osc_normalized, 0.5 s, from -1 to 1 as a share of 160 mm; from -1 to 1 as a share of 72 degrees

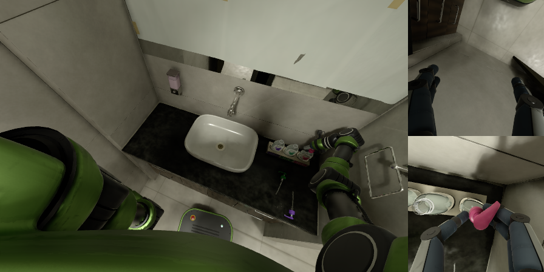R 642 -517 142, 23 -17 -96, 11 -97 20, 24, tips 0 -21 145, 12 20 146, -12 20 146. L 134 592 123, 7 19 -98, -98 -19 -10, 126, tips 0 75 145, 12 -74 147, -12 -74 146. Base. Camera 101 15 955, 51 13 -85, 24 -97 0

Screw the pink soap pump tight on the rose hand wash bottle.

[0.012, 0.006, -0.004, -0.008, 0.006, -0.717, 0.89, 0.000, 0.018, 0.001, 0.000, -0.012, 0.002, 0.000, -0.016, -0.003, 0.000, 0.000, 0.000, 0.000, 0.000, 0.000, -1.00, 0.000, 0.000, 0.000, 0.000, 0.000, 0.000, 0.000, 0.000, 0.000, 0.000, 0.000, 0.000]
